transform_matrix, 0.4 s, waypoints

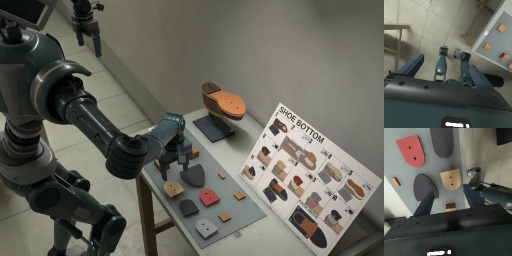R 275 -409 85, 1 1 -100, -98 19 -1, 70. L 328 130 316, 0 0 -100, 0 -100 0, 110. Base. Camera -353 -1172 1077, 53 57 -63, 73 -68 0
right matrix: -0.188 -0.982 0.010 0.275 -0.982 0.188 0.010 -0.409 -0.012 -0.008 -1.000 0.085; gripper: 0.070
left matrix: 1.000 0.001 0.001 0.328 0.001 -1.000 0.000 0.130 0.001 0.000 -1.000 0.316; gripper: 0.110
base: 0.000 0.000 0.000

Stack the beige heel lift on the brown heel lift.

right matrix: -0.187 -0.982 0.008 0.261 -0.982 0.187 0.008 -0.417 -0.009 -0.007 -1.000 0.046
left matrix: 1.000 0.002 0.002 0.328 0.002 -1.000 0.000 0.130 0.002 0.000 -1.000 0.316
